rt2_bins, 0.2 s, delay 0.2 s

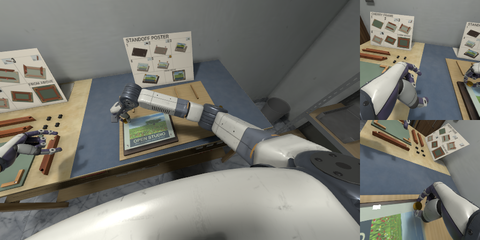R 527 167 67, 0 0 -100, 55 83 0, 10, tips 11 29 125, 18 63 126, 6 45 70, -10 42 61, -21 41 56. L 428 401 150, 28 -58 -77, -90 -44 0, 38, tips 11 -9 124, 21 -88 125, 5 -36 72, -9 -34 63, -20 -35 59. Base. Head -15 56. Camera 119 -18 585, 54 -14 -83, -26 -97 0

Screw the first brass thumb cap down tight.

0 128 128 128 128 128 128 216 127 116 130 126 140 130 128 128 128 128 128 128 128 128 128 128 128 128 128 128 128 156 128 128 128 128 128 128 128 128 128 128 128 128 128 128 128 128 128 128 128 128
